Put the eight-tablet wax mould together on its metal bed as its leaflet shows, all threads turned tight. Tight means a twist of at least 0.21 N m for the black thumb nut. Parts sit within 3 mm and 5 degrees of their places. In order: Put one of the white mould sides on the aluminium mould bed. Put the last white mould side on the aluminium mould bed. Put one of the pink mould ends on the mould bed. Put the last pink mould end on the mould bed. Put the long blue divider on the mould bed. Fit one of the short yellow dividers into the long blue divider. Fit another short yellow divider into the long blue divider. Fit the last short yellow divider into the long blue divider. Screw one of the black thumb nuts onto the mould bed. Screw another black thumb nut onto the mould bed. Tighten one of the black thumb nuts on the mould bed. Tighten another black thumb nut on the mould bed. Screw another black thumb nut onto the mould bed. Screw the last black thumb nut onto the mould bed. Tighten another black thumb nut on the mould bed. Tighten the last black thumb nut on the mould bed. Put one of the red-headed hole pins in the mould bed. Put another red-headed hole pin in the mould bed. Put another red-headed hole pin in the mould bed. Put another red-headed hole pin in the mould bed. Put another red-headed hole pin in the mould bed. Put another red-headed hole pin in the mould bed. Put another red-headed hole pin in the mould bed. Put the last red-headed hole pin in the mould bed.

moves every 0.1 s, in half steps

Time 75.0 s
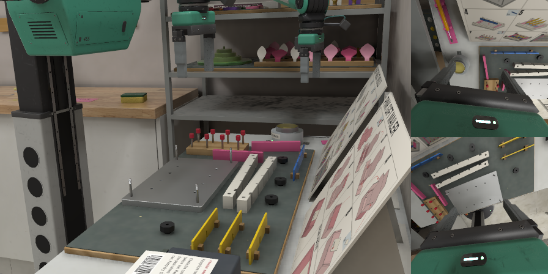C514 R496526499500600501453500412110e433467430 L576544581500600500453500412110e541467665

R497498501 L497498501
B500497501
B501489503
B501479506
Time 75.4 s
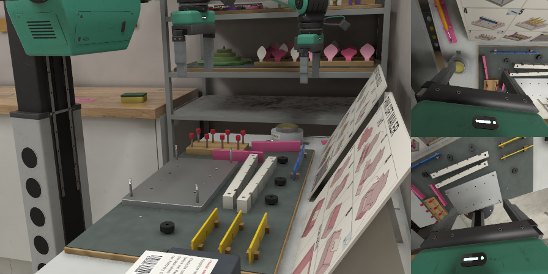C514 R496526498500600500453500412110e433467428 L575544580499600500454500411110e540467664

B502469509
B502459511
B503450514
B504444516
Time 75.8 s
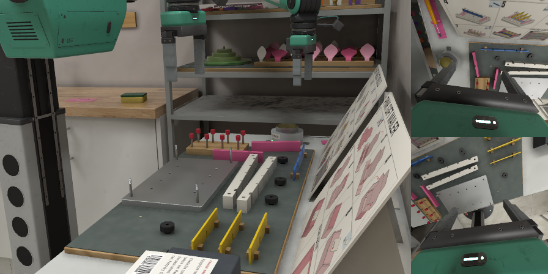C514 R491526483500600500457500410110e431467414 L567544568500600500457500410110e530467652

B504440517
B504436518
B504434519
B505434519
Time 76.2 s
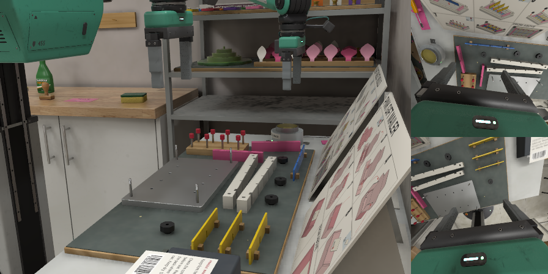C514 R485526462500600500462500408110e430467390 L556544552500600500462500407110e515467634

B504436518
B504438517
B504444516
B503451514
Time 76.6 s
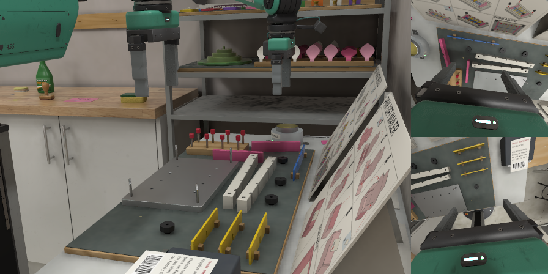C514 R481526442500600501467501406110e429467367 L547544535500600501467500406110e502467615

B502459512
B502468509
B502477507
B501488504
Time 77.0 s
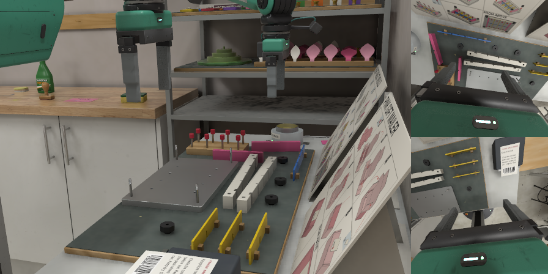C514 R479526432500600501469501405110e430467355 L543544527500600501470500405110e495467604

hold
hold
hold
hold
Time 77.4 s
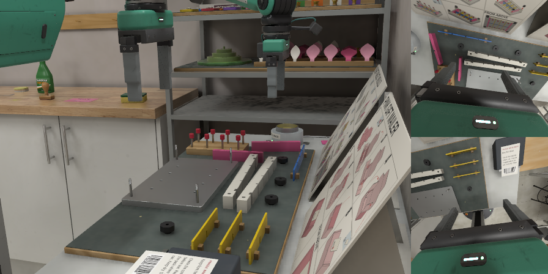C514 R479526433500600500469500405110e430467354 L543544528499600500470500405110e494467604

hold
hold
hold
hold
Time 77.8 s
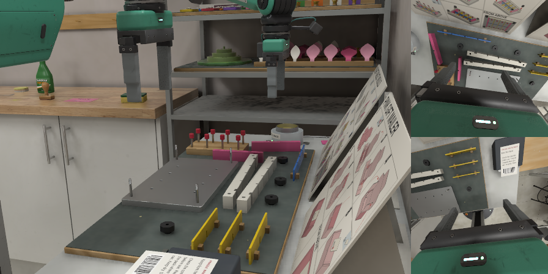C514 R479526433500600500469500405110e430467354 L543544527500600500470500405110e494467604

hold
L494508494500488500460
L488520484500472500460
L484534475500454500460
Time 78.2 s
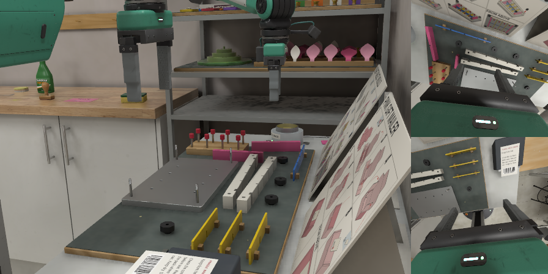C514 R479526433500600500469500405110e430467354 L542547525499600500484500401065e495468603

L479544471500440500460
L477548467500434500473e513522471
L475550466500432500500e514524469
L477550467500434500500e513522473
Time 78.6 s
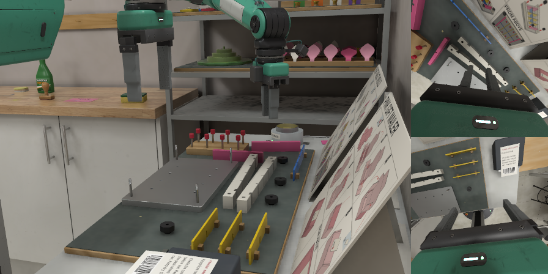C514 R479527433500600500469500405110e430466354 L537559518499600500533501406030e497473598

L477550467501434498500
L477546467501432498500
L474552468500432500500
L479554468498432499500
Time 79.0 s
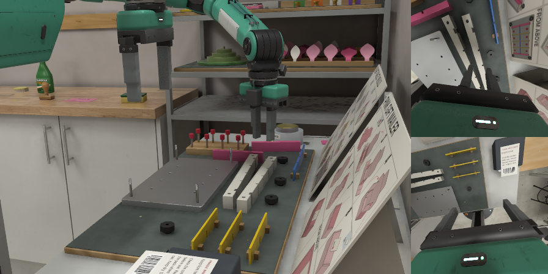C514 R479526433500600500469500405110e430467354 L533570511499600501575501434030e499480592

L479556468498436499500e507536465
L480560473500446500500e507536463
L485562481500460500500e504536468
L490548490498478499500
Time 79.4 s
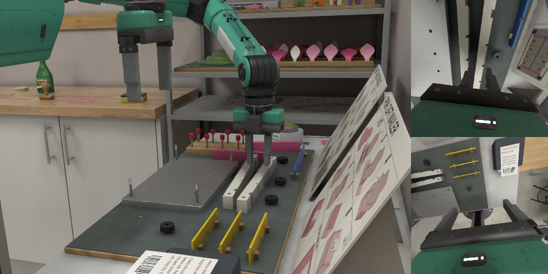C514 R479526433500600500469500405110e430467354 L530583506499600500594501465030e501487585

L496526498498492499500
L497510501
hold
L498498499
hold
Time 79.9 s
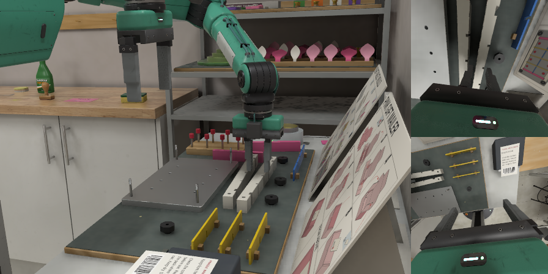C514 R479526433500600500469500405110e430467354 L529586506499600500594500466030e500490584

hold
hold
L497496501
L496496500
hold
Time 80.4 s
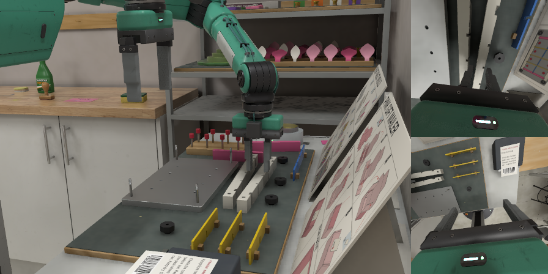C514 R479526433500600500469500405110e430467354 L529586506499600500594500466030e500490584

hold
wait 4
L501506503501500498500
L502516501
L502528501
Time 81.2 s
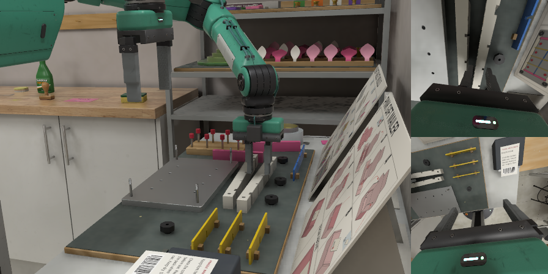C514 R479526433500600500469500405110e430467354 L530588506500600500594500466030e500491584

L499532502
L499526502
L498516499500500500470
hold
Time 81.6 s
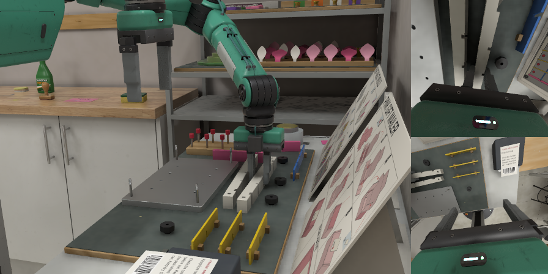C514 R479526433500600500469500405110e430467354 L530594506500600500594500466022e500494582

L497500501
hold
L497498501
L497486501
L497470501
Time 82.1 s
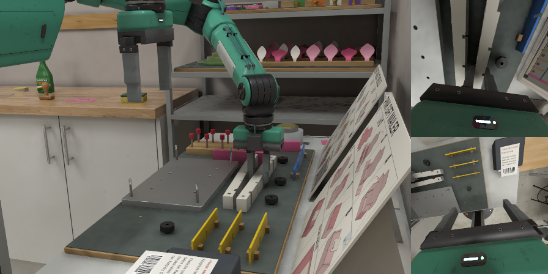C514 R479526433500600500469500405110e430467354 L530592506500600501594500466022e500494582

L497446501500504500500e506472506
L493430501500512500500e508458511
L490438501500530500500
L485456503500546500500
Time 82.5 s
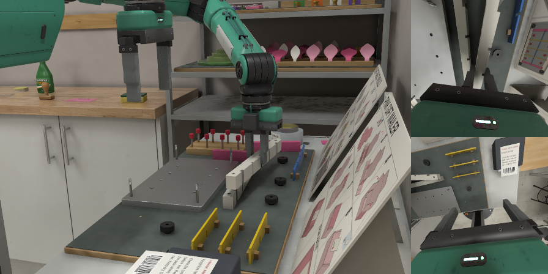C514 R479526433500600501469500405110e430467354 L528580506500600500587500451022e501486586

L483470502500554500500
L483480502500556500500
L482484504500556500500
L482488504500556500500e502486501
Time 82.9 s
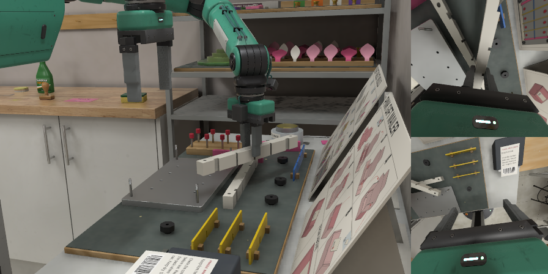C514 R479526433500600500469500405110e430467354 L525576507500600500559500419022e500484588

L480490503500556500500e503484499
L483492502500554500500
L482494504500554500500
L482494504502556501500
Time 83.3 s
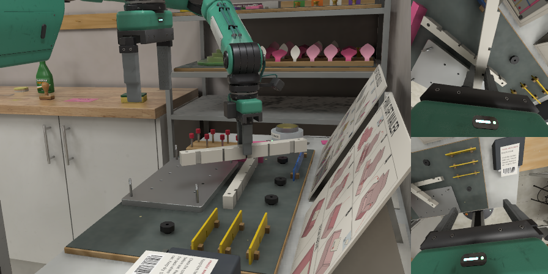C514 R479526433500600500469500405110e430467354 L521575507500600500521500402022e500481589

L482494504502556501500
L481496501500554500500e503492495
L480496503500554500500e502492496
L480496503500556500500e502494496
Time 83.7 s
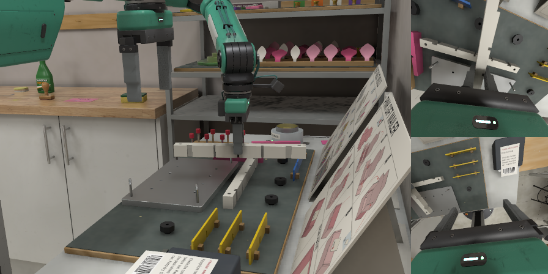C514 R479526433500600500469500405110e430467354 L518574508500600501478501402022e500479590

L482496504500556500500e502494496
L482496504500554500500e502494496
L483494502500554500500e502494496
L482496504500556500500e501496498
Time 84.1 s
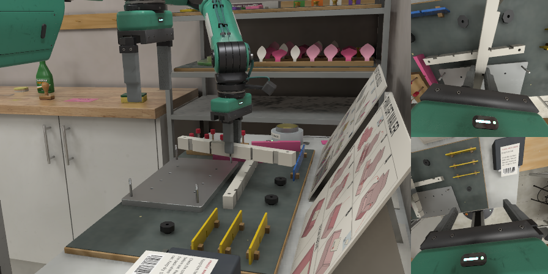C514 R479526433500600500469500405110e430467354 L514574509500600501440500420022e500478590

L482496504500556500500e501496498
L482496504500556500500e502492496
L483496502500554500500e502494496
L480496503500554500500e501496498
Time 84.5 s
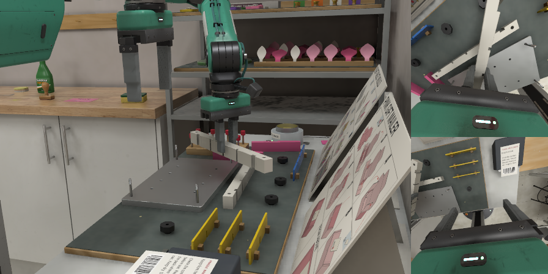C514 R479526433500600500469500405110e430467354 L511574509500600501412500452022e500476591

L480498503500556500500e502494496
L482498504500556500500e502492496
L482498504500556500500e501496498
L482500504500554500500e502494496
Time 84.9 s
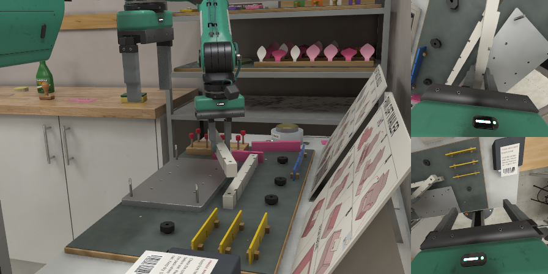C514 R479526433500600500469500405110e430467354 L507574510500600501400500493022e500475591

L483502502500554500500e503494495
L483504502500554500500e503494495
L485510503500540500500
L490510501500524500500
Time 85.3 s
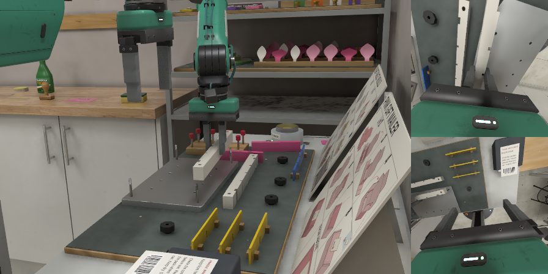C514 R479526433500600500469500405110e430467354 L504576511500600501404500527022e501474590

L495508502500512500500
hold
hold
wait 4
L498502499
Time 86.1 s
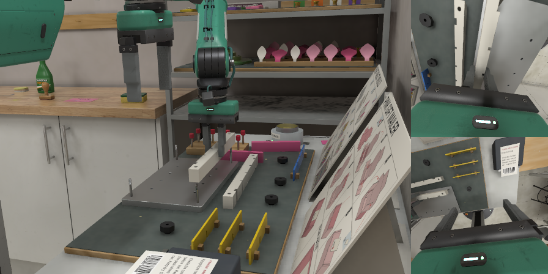C514 R479526433500600500469500405110e430467354 L504577511500600501405500530022e501474590

L501508498500502500500
L500512500
L498512499
L498514499
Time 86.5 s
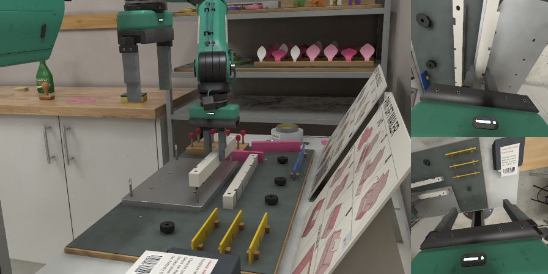C514 R479526433500600500469500405110e430467354 L504580510500600501405499531022e501476589

L497520501
L497532501
L500540500
L500532500
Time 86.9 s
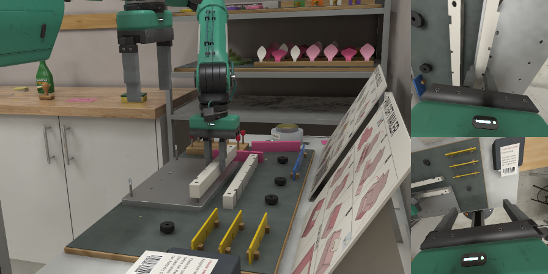C514 R479526433500600500469500405110e430467354 L505587510499600501405499531022e501480587

L498520499
hold
hold
hold
L497500501500500500513
